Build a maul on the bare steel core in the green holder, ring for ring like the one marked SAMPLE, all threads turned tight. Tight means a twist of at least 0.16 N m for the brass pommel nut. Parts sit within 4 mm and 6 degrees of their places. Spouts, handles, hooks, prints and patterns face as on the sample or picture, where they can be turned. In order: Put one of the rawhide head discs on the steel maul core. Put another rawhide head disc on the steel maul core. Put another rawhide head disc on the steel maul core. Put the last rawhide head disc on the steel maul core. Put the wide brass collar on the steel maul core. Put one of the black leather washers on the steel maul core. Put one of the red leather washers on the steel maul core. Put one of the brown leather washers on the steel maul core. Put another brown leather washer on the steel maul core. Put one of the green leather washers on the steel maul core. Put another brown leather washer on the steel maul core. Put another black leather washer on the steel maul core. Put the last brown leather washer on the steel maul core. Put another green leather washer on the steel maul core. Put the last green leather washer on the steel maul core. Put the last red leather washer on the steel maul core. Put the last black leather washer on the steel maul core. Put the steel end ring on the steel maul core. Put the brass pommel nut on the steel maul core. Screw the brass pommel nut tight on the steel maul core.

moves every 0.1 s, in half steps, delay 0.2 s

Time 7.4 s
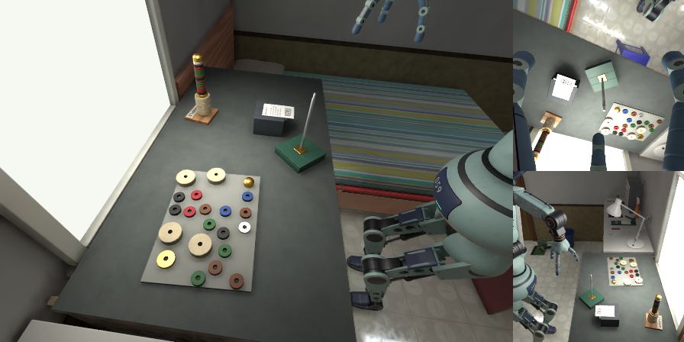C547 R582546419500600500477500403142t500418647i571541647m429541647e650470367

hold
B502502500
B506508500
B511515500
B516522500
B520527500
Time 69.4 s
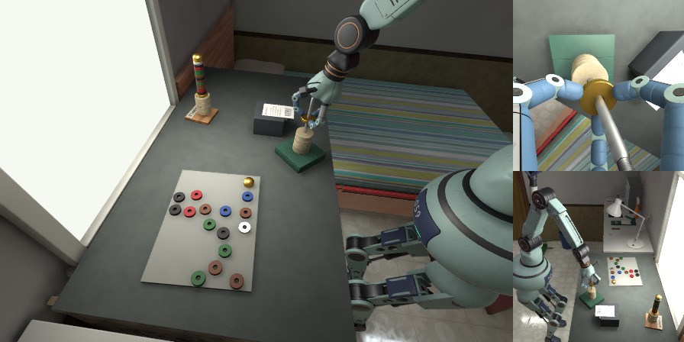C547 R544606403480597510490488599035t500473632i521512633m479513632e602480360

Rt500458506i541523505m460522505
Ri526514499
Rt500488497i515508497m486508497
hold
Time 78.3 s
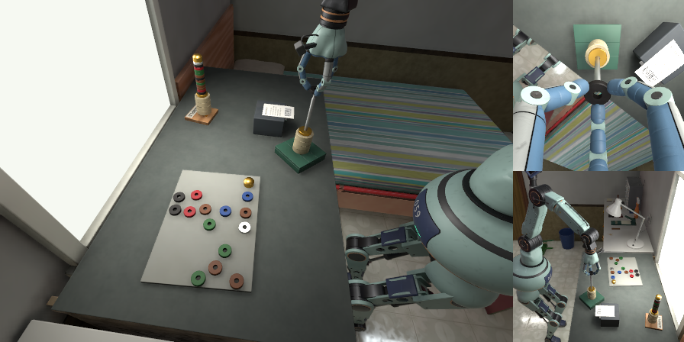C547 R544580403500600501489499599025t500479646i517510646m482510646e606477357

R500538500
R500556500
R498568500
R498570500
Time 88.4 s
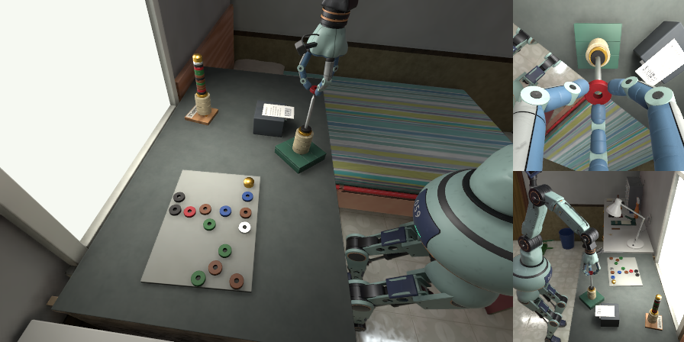C547 R544580403500600500489500599025t500479646i518510646m483510646e606477357

R500530500
R500546500
R500564500
R498570500t500513494i487490493m513490493
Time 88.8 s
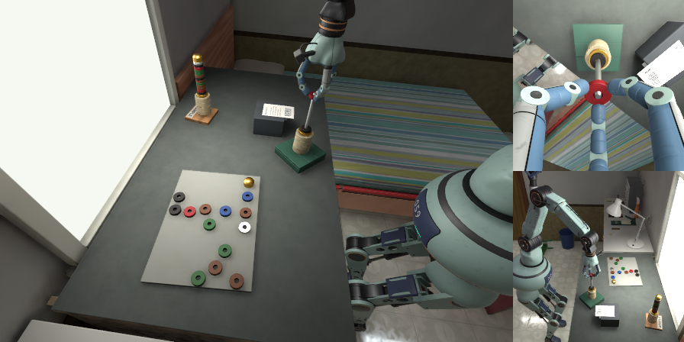C547 R544585403500600500489500599025t500479646i518510646m483510646e604478358

R500570500
R500558500
R500542500
R500524500
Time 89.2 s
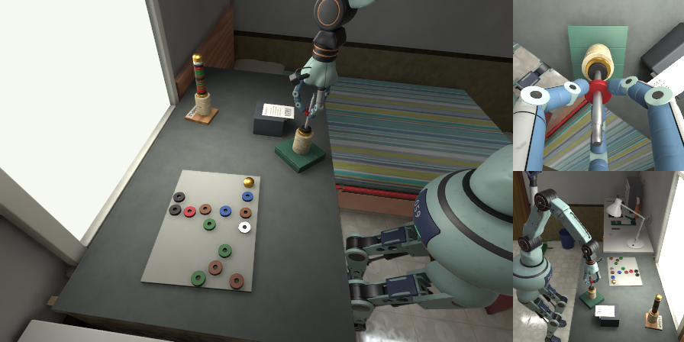C547 R544600403500600500489500599025t500479646i518510646m483510646e598483362

R500510500
hold
hold
hold
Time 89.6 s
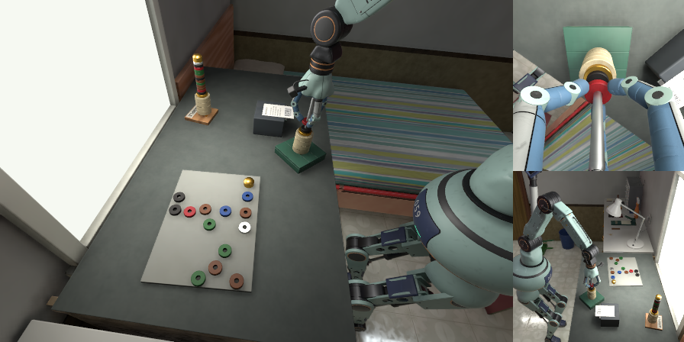C547 R544606403500600500489500599025t500479646i518510646m483510646e595485364

R500498500t500507497i493495497m506495497
Rt500499500i499500500m501500500
R500496500t500498500i502501500m498501500
R500492500t500496500i504502500m497502500
R502482498t500495500i505503500m495503500
R501470488t500495500m495503500
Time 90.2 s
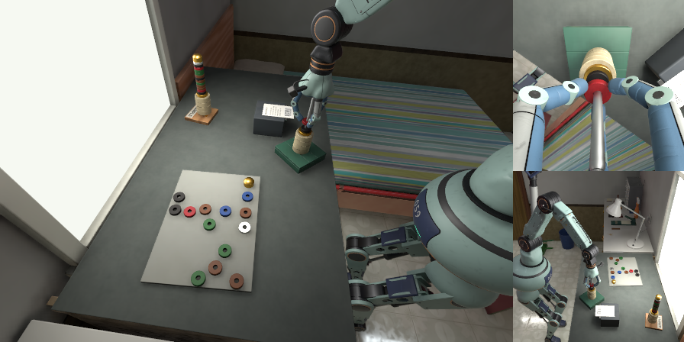C547 R544605403500600500489500599028t500477646i519511646m481511646e595485364

R494468458500498500500t500497500
R486474427500494500500i501501500
R468492410500486500500
R452510410500482500500
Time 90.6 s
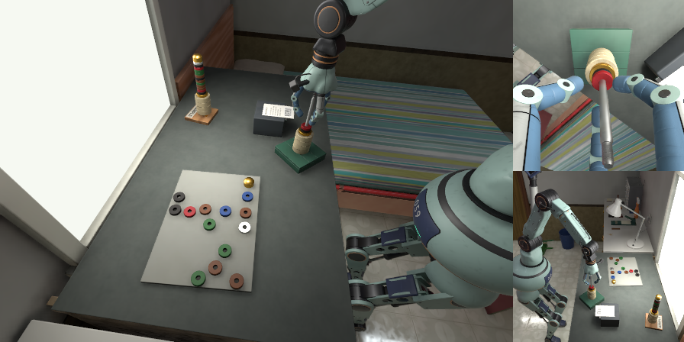C547 R544600399500600501488499599039t500472646i524513646m476514646e598482360

R442524415498480500500
R437532419498480500500
R433536423500480500500
R434540427500480500500
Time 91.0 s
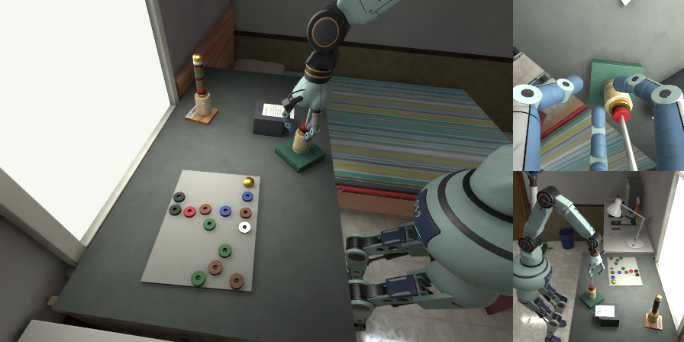C547 R535601379500600501476499597040t500472646i524514646m476514646e596482353

R432544430498480502500
R430548434498480502500
R432550436498480502500
R434554435498480500500
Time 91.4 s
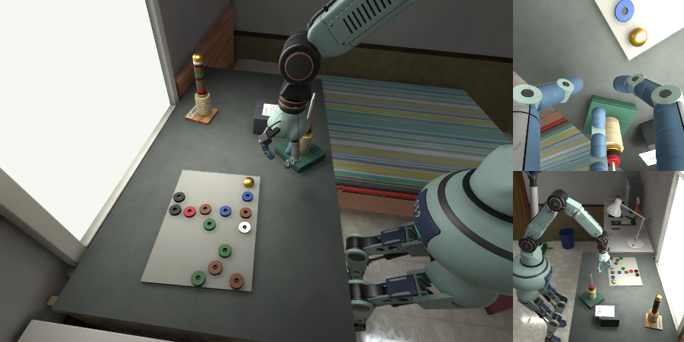C547 R520610363500600501461499592040t500472646i524514646m476514646e584489349

R437556439500480502500
R445558446500482502500
R460550457498486502500
R473540470498488502500
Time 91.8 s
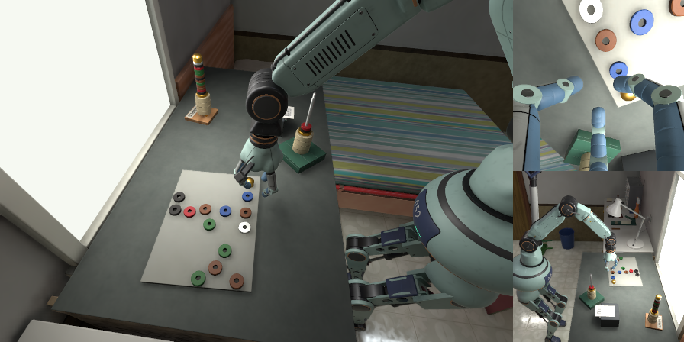C547 R506622348500600501448499585040t500472646i524514646m476514646e571501344

R487522485
hold
hold
hold
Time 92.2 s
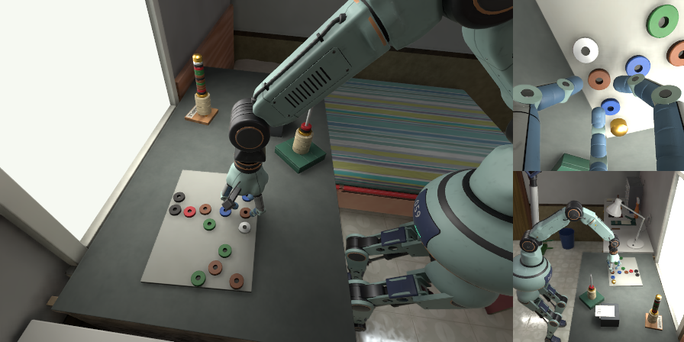C547 R500630341500600500441500580040t500472646i524514646m476514646e564509341

R500520502
R498538502
R498540500
R500530500
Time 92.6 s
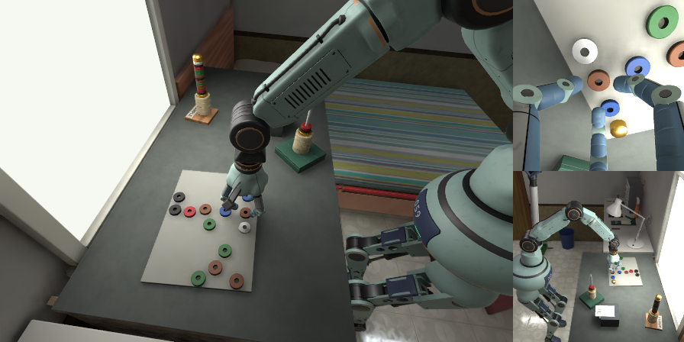C547 R500632341499600500441500580040t500472646i524514646m476514646e564510341

R502516500
hold
Rm500500501
Rt500500501
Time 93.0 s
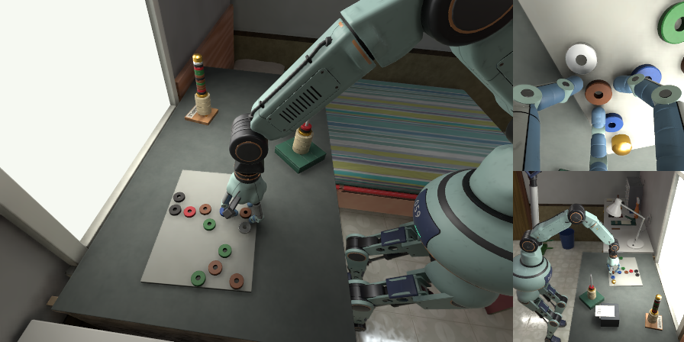C547 R500638341499600500441500580040t500472646i524514646m476514646e561514341

Rt500504501i496498501m503498501
Rm504498500
Rt500506500i496498500
Rt500506500i495497500m505497500
Rt500506499i495497499
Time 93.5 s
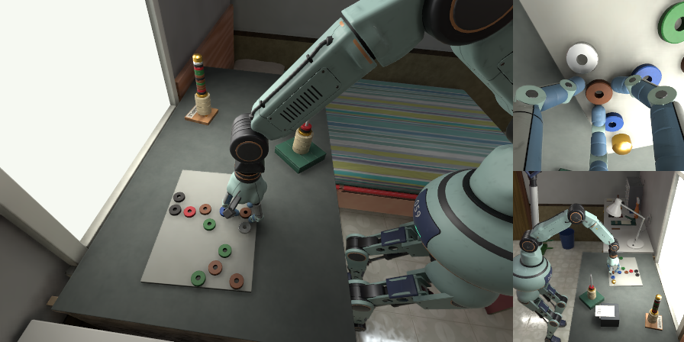C547 R500638341499600500441500580034t500474647i521512647m478513647e561513341

Rt500506500i495497500m504498500
R498504502502500500500t500504498i496498498m504498498
Rt500508496i490494495m510495495
Rt500513494i484491491m516491492
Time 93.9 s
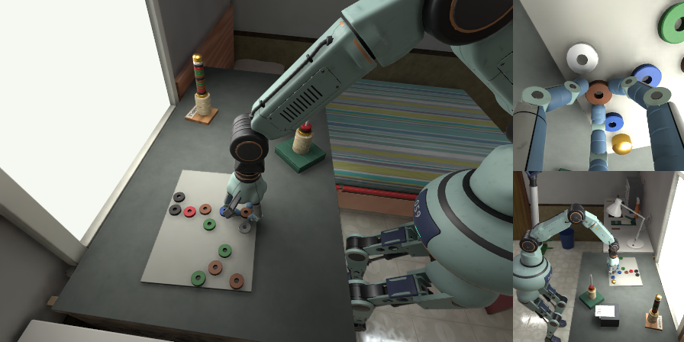C547 R500638341500600500441500580027t500478648i519510647m481511647e561513341

R500502500t500513494i483491491m516490491
hold
hold
R500482502
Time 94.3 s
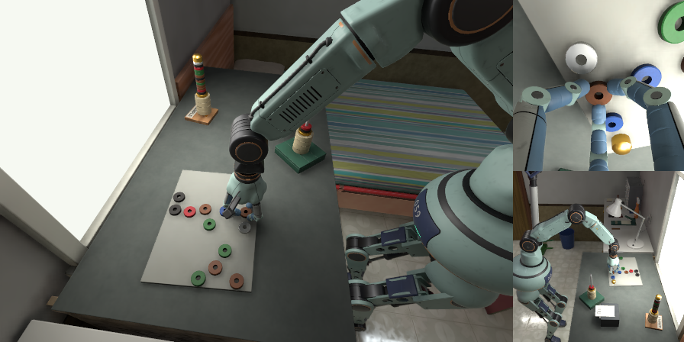C547 R500638341500600501441499580025t500480646i517509646m482511646e561514341

R504458506
R513434517500506500500
R522420528500512500500
R529414540500514500500
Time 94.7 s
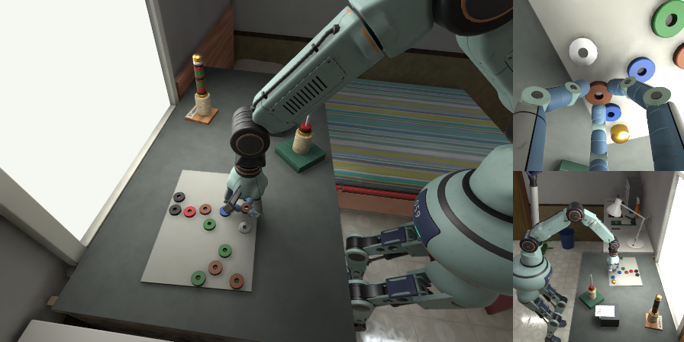C547 R501632342500600501441499581025t500480646i517509646m482511646e563511341

R536416549500516498500
R541420555500516498500
R543424557500516498500
R545426560500516498500
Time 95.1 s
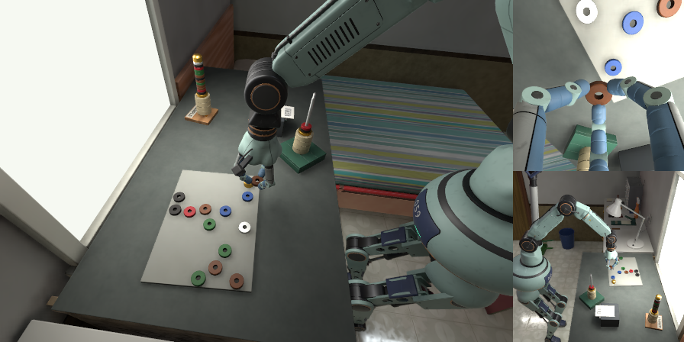C547 R507614352499600501451499587025t500480646i517509646m482511646e574498345

R548428564500516500500i483493492
R550430566500518500500
R550434566500516498500
R552438568500516498500
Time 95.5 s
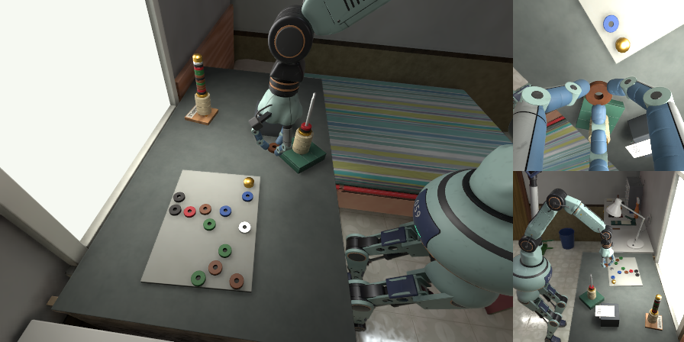C547 R517597366499600500462499592025t500480646i517510646m482511646e586487349

R554442572502516498500
R554448574502516498500
R557454575500516500500
R557462577500516500500
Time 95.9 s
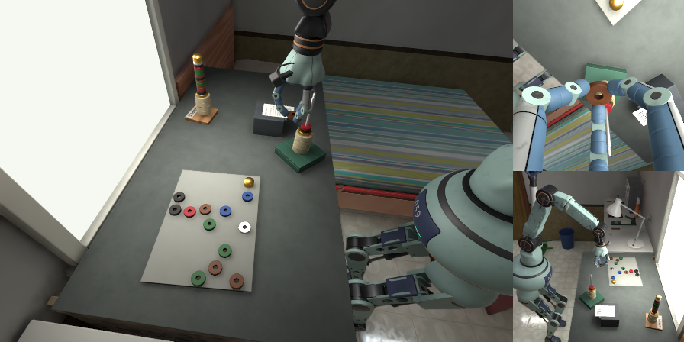C547 R529584382500600500474499596025t500480646i517510646m481511646e598480352

R557472575502516498500
R548486564502514498500
R534496547500510500500
R518500525
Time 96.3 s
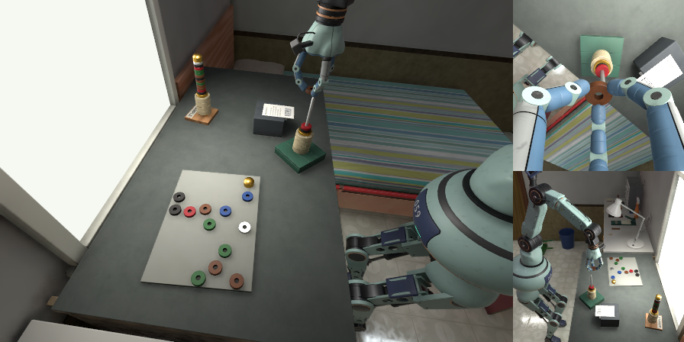C547 R541576398500600500486500599025t500480646i517510646m481511646e606477354

hold
R500502500502500498500
hold
R500500500
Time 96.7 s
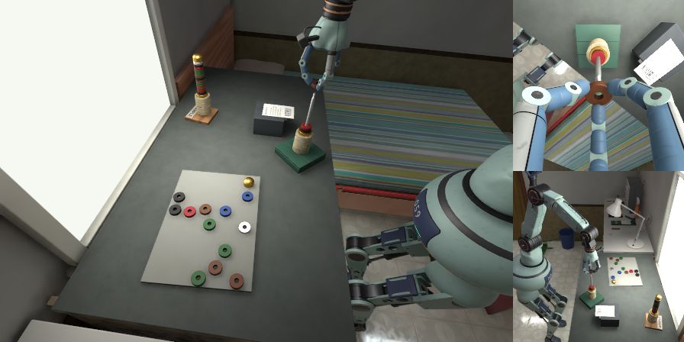C547 R544576403500600500489500599025t500480646i517510646m481511646e607476356

R500500500
R498510498
R498520496
R498520498
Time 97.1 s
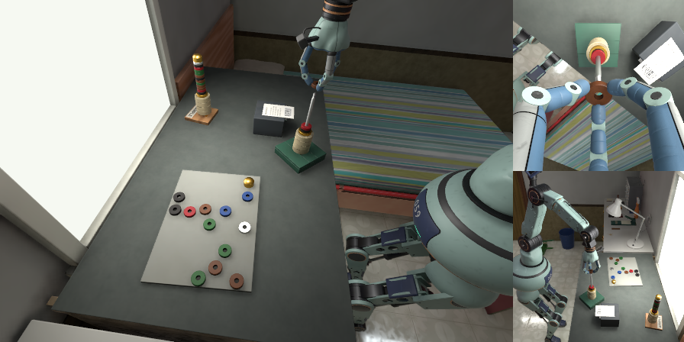C547 R544577403500600501489499599025t500480646i517510646m481511646e607477356

R500516500
R500516500
R500518500
R500526500
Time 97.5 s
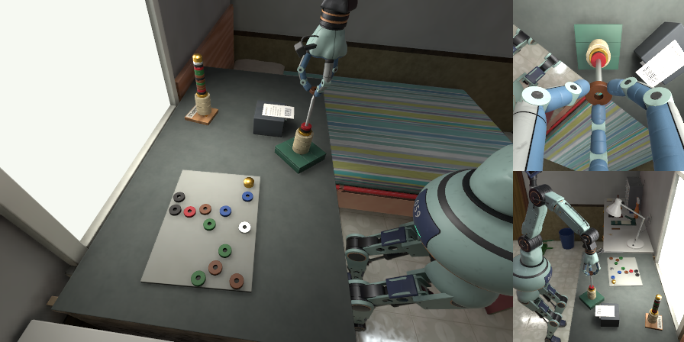C547 R544581403500600500489500599025t500480646i517510646m481511646e606477356

R500538500i483493492m517491491
R498556500
R498568500
R500570500
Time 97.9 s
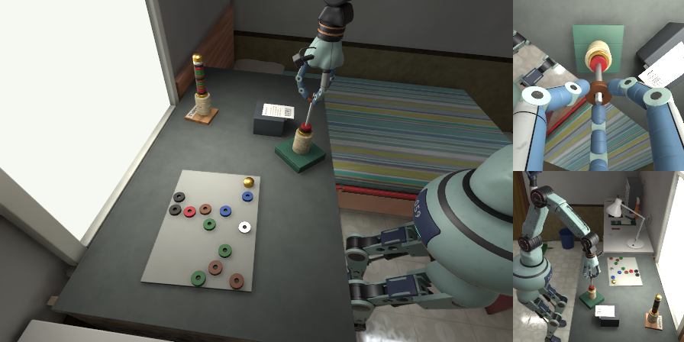C547 R544588403500600500489500599025t500480646i517510646m482511646e603479358

R500564500
R500550500
R502534500
R500516500t500511496
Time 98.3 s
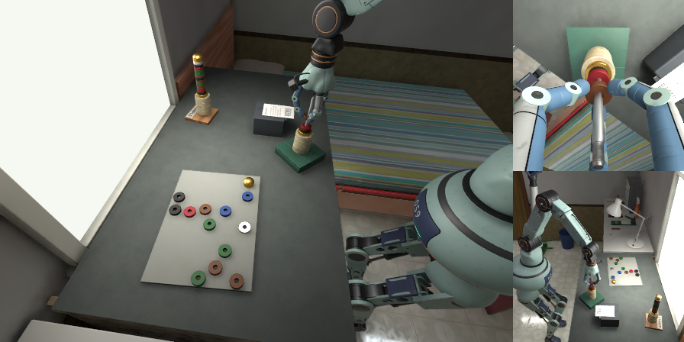C547 R544603403500600500489500599025t500480646i517510646m482511646e597483362

hold
R500500502
hold
hold
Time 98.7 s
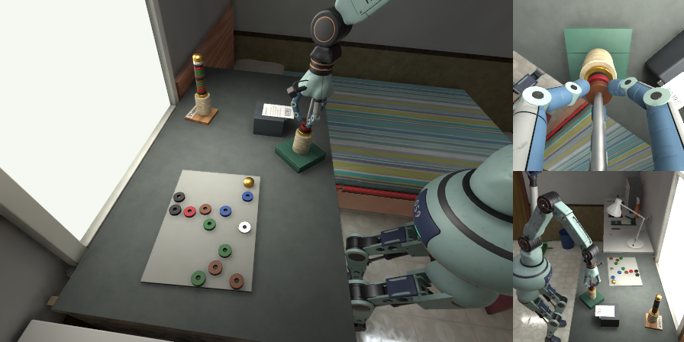C547 R544606403500600500489500599025t500480646i517510646m482511646e595485364

R500500500
Rt500506498i491497496m509495496
R500498500t500500499i499500500m501500500
R500496500t500498500i502501500m498501500
R500496500t500496500i503502500m497502500
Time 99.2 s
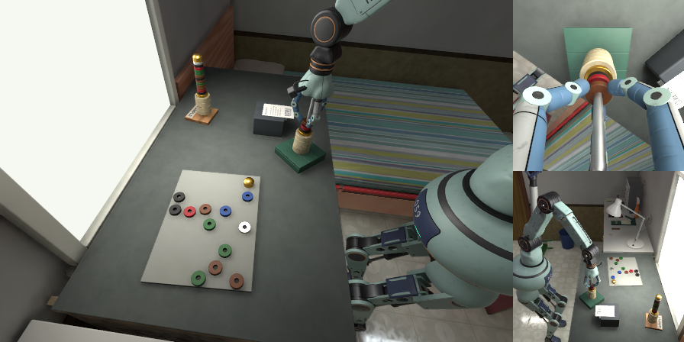C547 R544606403500600500489500599026t500480647i517510646m481511646e595485364

R500490500t500493500i506503500m494503500
R500476498i506503500m495503500
R496468478i504502500m497501500
R489468447500502500500
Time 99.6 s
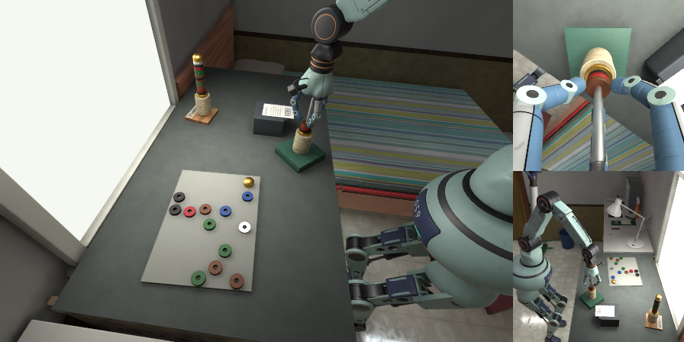C547 R544604403500600500489500599036t500474647i522513647m477513647e596484363

R472480426500504500500
R451496422500508500500
R434510429500510500500
R426518434498510500500
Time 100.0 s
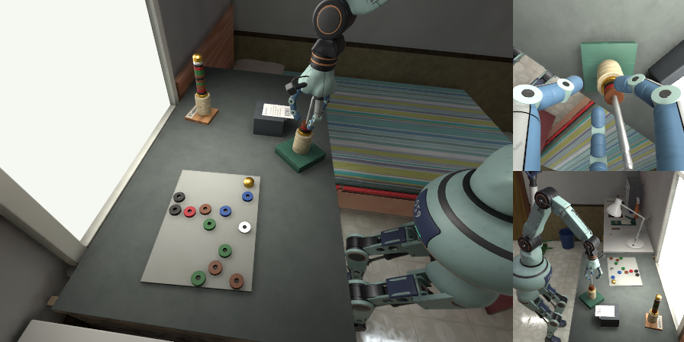C547 R540598391500600501491499600041t500471647i524514646m475514647e599481357

R422524438498510500500
R421526443498510500500
R419528447500510502500
R419530449500512502500
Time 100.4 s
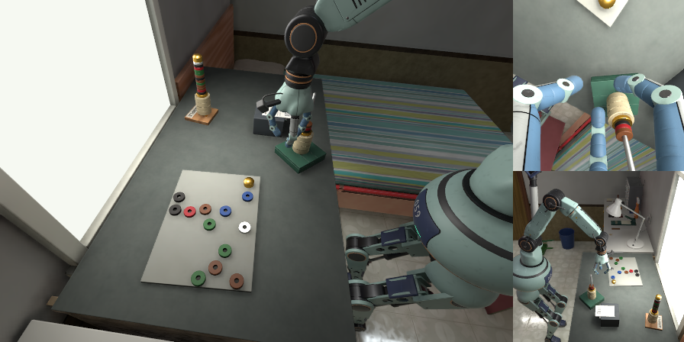C547 R524603376501600501499499600041t500471647i524514646m475514647e590485354

R417532451498512502500
R418534453498510502500
R420536453500510500500
R422538455500510500500
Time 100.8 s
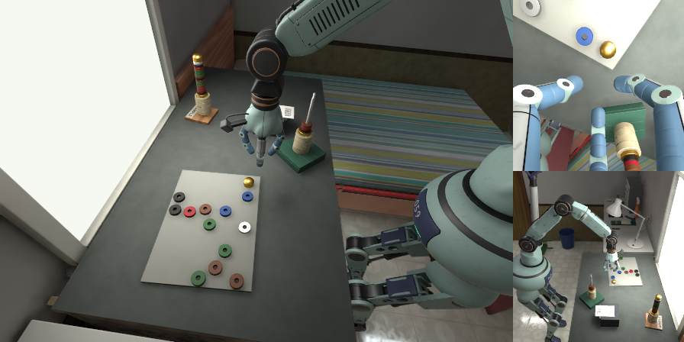C547 R506609364500600501508499600041t500471647i524514646m475514647e577495351

R420540455500510502500
R420542457500510502500
R424546456500510502500
R430550460498510502500
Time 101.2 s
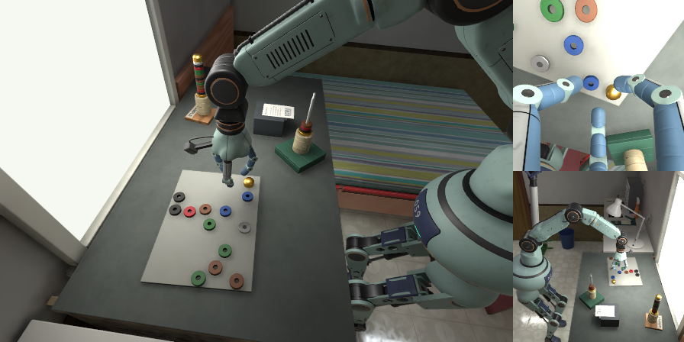C547 R488618354501600501516499599041t500471647i524514646m475514647e564510347

R443544465498508502500
R458538474500506502500
R475526484500504502500
hold
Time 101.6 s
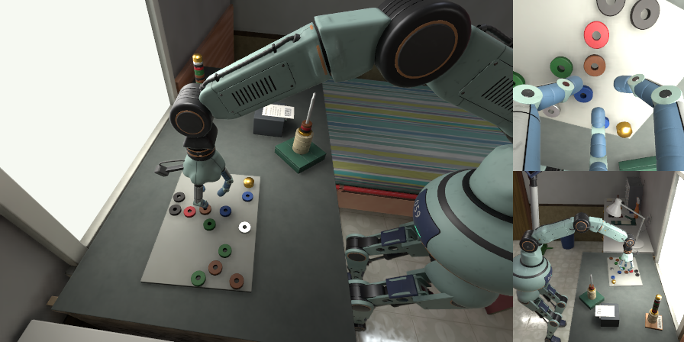C547 R474628345501600500522499597041t500471647i524514646m475514647e554528342

R498502500
hold
R500500500
R500510500
R500530498
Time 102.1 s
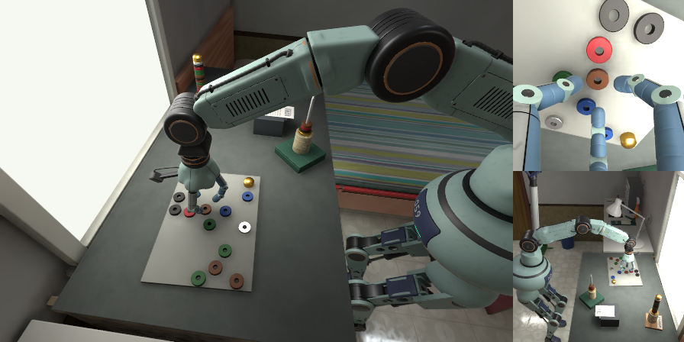C547 R472630344500600500524500597041t500471647i524514646m475514647e552534341

R500540498
R500536500
R500524500
hold
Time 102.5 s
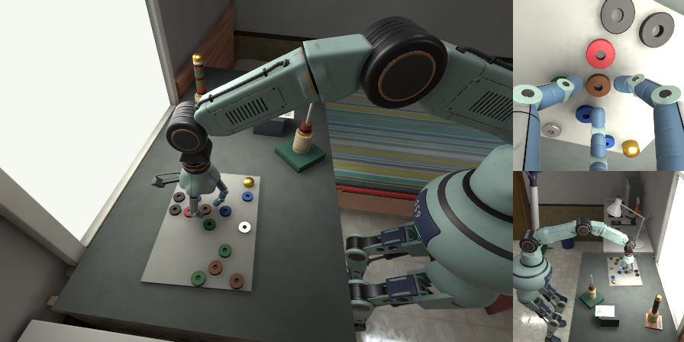C547 R472636343500600500524500597041t500471647i524514646m475514647e551537341

Rm501500500
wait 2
Rt500505500i496498500m504498500
hold
Rt500505500i496498500m504498500
